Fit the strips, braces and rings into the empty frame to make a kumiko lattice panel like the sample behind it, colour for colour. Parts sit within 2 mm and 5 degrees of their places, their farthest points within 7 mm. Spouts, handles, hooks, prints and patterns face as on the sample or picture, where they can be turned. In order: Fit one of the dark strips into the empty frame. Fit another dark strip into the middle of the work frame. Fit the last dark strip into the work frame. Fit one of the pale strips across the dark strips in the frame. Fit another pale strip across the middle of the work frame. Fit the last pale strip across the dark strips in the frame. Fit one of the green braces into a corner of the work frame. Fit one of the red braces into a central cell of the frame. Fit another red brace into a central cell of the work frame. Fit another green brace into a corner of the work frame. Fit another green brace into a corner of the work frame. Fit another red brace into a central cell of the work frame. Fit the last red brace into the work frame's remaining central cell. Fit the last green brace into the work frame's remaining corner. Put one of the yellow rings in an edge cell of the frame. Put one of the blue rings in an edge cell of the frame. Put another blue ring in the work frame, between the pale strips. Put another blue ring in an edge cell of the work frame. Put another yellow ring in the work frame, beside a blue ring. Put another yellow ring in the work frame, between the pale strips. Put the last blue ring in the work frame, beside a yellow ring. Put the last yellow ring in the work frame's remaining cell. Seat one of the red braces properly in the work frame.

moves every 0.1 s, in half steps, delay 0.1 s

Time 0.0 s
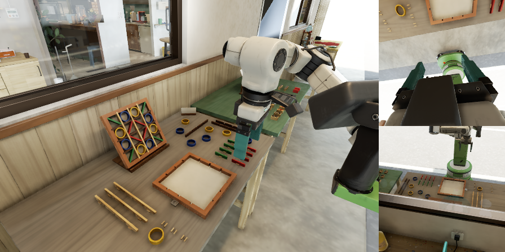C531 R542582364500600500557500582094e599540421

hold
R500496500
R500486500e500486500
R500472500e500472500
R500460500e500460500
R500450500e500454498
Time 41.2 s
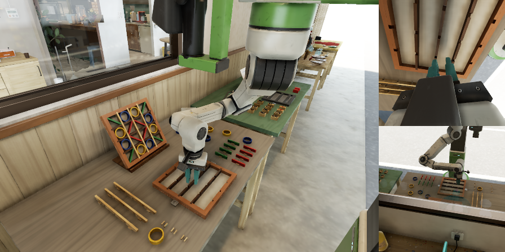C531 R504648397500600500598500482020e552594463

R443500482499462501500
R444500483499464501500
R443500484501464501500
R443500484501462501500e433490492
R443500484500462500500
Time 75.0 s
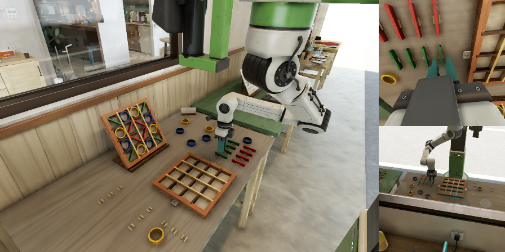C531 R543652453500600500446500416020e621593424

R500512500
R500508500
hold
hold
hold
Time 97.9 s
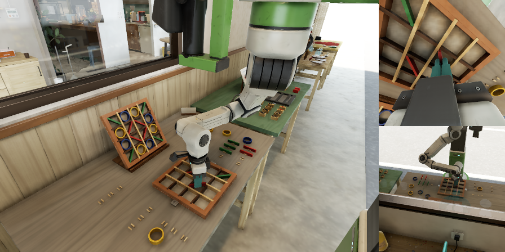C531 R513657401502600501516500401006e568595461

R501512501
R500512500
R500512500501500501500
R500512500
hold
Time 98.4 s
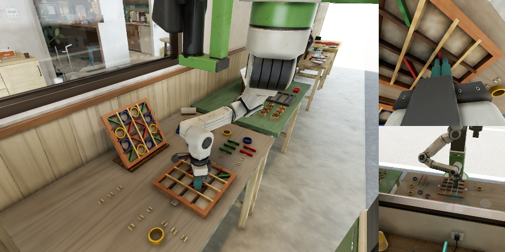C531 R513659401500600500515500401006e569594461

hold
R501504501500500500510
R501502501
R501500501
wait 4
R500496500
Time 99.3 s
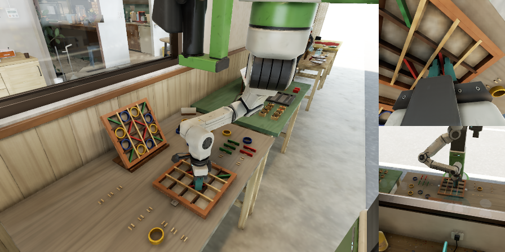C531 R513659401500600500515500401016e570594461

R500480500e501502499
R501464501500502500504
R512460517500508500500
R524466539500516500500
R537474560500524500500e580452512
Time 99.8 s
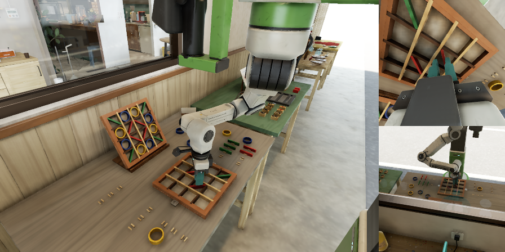C531 R515652405500600500509500400020e574590463

R546480577500528500500e601440507
R550486584500528500500e609432499
R552492585500528500500e604430489
R552498585500528500500e599434481
R552500585500530500500e588440474
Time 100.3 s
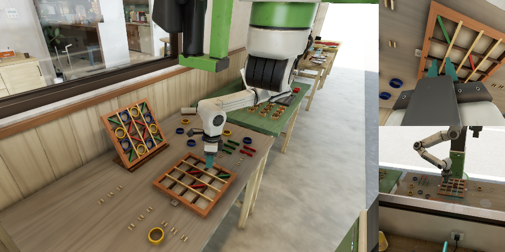C531 R527648424500600500486500401020e596577463

R552500585500530500500e578444470
R552500585500528500500e570450467
R552502585500528500500e561458465
R552504585500528500500e550462468
R549508582500530500500e540474469
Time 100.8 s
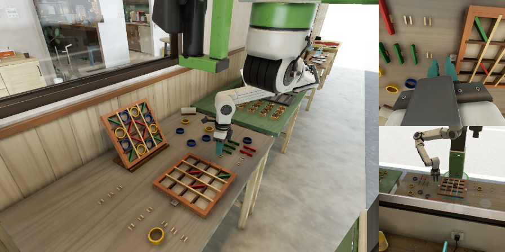C531 R542649449500600500458500409020e619560453

R546512577500528500500e529488472
R537516560500524500500
R525520540500518500500
R512520520500510500500
R503516506
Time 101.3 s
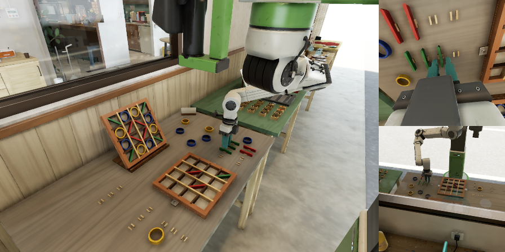C531 R550653463500600499441499419020e624560449

hold
hold
hold
R500508500
R500518500
R499522499
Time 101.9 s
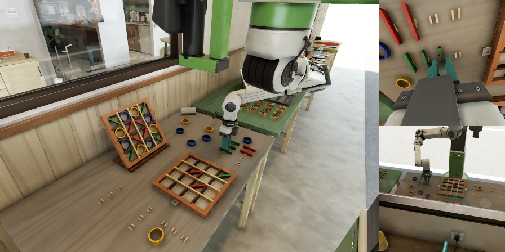C531 R550656463500600499441500419020e623562449

R499520499
R501518499501502499500
R503514500
R500508500500500500500
hold
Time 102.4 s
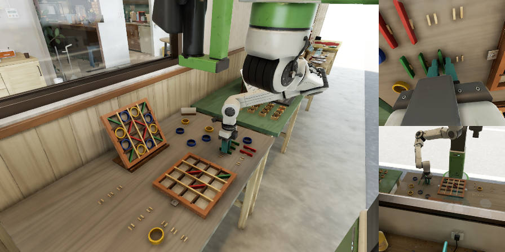C531 R550660463500600500441500420020e622564449

hold
R500500500500500500480
hold
hold
hold
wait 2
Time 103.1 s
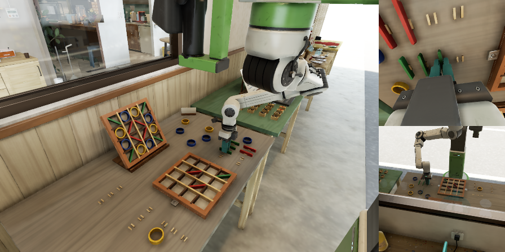C531 R550661463500600500441500419007e622564449

hold
hold
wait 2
R500474500
R497448497
R484448485501492501500
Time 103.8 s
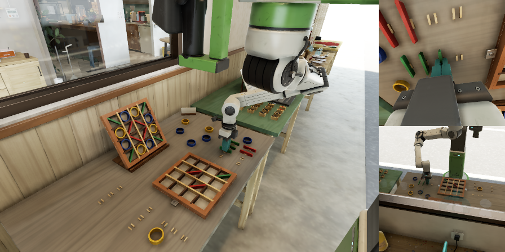C531 R550657463500600500441500419006e623563449

R464462468500484503500e488492516
R441470452499480501500e468510530
R424476438499476501500e449522542
R418486433500474503500e436530547
R416494431500474503500e425540547
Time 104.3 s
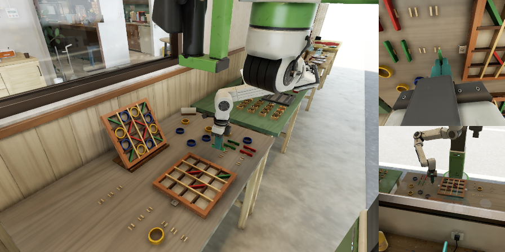C531 R534648450498600500457499410006e614563458

R418498430500474503500e413546545
R418498430500474503500e405548539
R418498433500476503500e398548535
R418500433500476503500e393548528
R418500433500474503500e386546521
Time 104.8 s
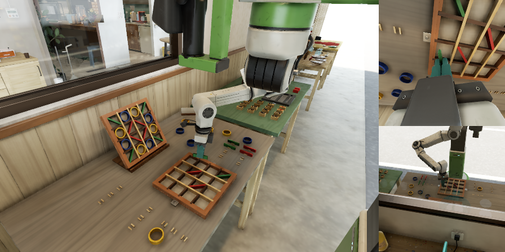C531 R514648433496600499477499403006e594573466

R419500431500474503500e383542513
R419502431503474503500e380542504
R419504431502474504500e382540493
R419508434500474503500e385536487
R425512440500476503500e395528483
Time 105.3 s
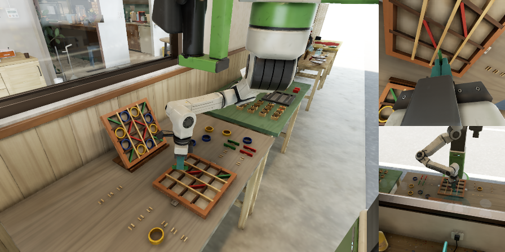C531 R492648415494600499501499400006e562585469

R442518450500480503500e422520481
R462520467500484503500e452514484
R481518485501490501500e477510489
R493514496e494506494
R500508500e501502499
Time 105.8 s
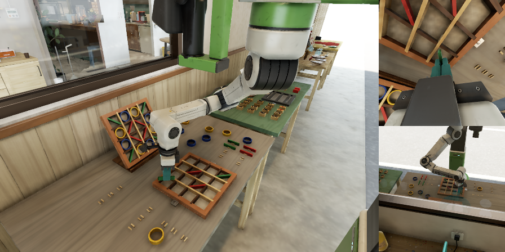C531 R481653406493600499516500401006e544590465

hold
hold
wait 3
R500504500
R501508501
R504510501
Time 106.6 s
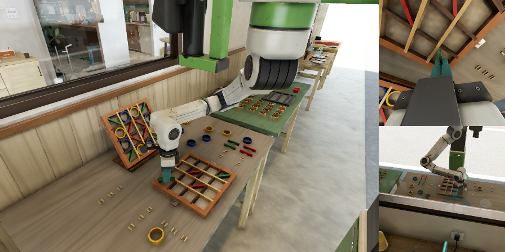C531 R481654406493600499516500401006e544591465

R506508500
R503508500500500497500
R500510500501500493500
R500512500501500490500
R500512500501500490500
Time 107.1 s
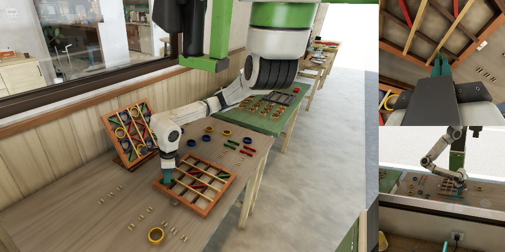C531 R481657406496600499516500401006e542591464

R500512500
R500512500
R500512500
R500512500
hold
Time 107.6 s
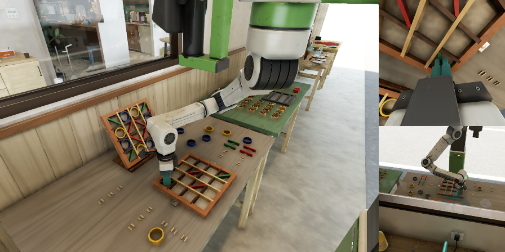C531 R481659406500600500516500401006e541592463

hold
R500504500500500500510
R500500500
hold
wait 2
R500496500
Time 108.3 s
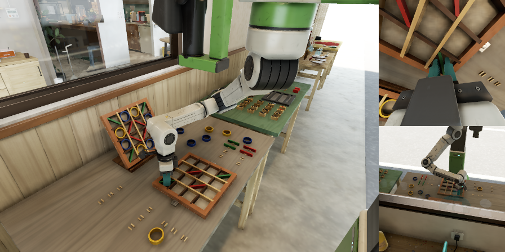C531 R481659406500600500516500401016e541592463

R500480500
R503462503500502500504
R519458515500506500500
R536466532500512500500e549486519
R558474550500518500500e581480522
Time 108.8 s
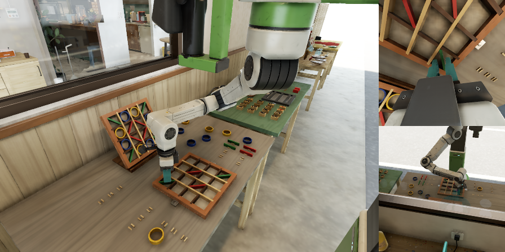C531 R483653407500600500514500401020e542589465

R572480563500522500500e605472523
R580486570500524500500e619466517
R581492569500524500500e620464507
R581496569501522499500e619460500
R580500570501522499500
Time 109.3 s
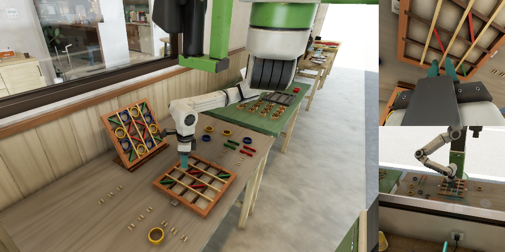C531 R503648425499600500492500400020e576580470

R580500570500522500500
R581500572499522499500
R580500570499522499500e605454468
R580500570500524500500e597458459
R580500570500524500500e588458457
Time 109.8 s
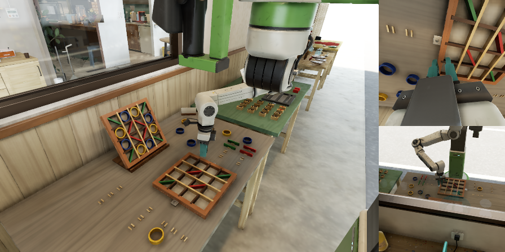C531 R525648444500600500472500404020e605567463

R580500570500522500500e578458456
R580502570501522499500e570462456
R581504569501522499500e558468456
R577508567500522500500e551474458
R572512563500522500500e540486461
